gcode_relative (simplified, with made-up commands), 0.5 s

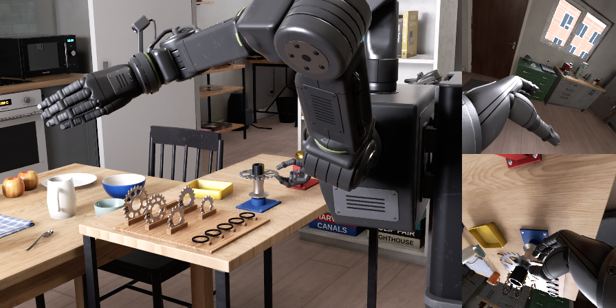R 429 -488 88, 85 53 0, 0 0 -100, 16, tips 13 25 104, 20 54 105, 5 54 105, -8 34 55, -18 33 50. L 450 405 424, 89 4 -45, 4 -100 0, 81, tips 13 10 103, 18 -89 104, 3 -89 105, -11 -90 102, -24 -88 86. Base. Camera -186 1182 567, 41 -88 -23, -91 -41 -3

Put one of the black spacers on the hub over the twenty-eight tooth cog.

T1 G91 G1 X-20.4 Y-6.2 Z12.2 A-15.7 B-7.1 C11.2 S39.9
T1 M100 (thumb) -0.2 -14.4 0.0
T1 M100 (index) 0.0 13.6 0.7
T1 M100 (middle) 0.0 14.5 0.0
T2 G91 G1 X-0.4 Y-0.3 Z0.3
